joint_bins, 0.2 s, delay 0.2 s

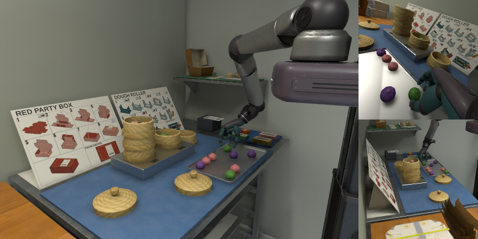R joints 50 101 -41 58 -80 -79 57, 335 -394 48, 0 33 -94, 98 17 6, 28, tips 15 17 125, 15 77 125, 6 43 74, -10 40 66, -21 39 60. Torso joints 920. Base. Camera 145 738 471, 35 -90 -26, -93 -36 1

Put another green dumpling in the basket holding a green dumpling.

128 128 128 128 128 128 128 75 128 128 128 128 128 128 128 128 128 128 128 128 128 128 128 128 128 128 128
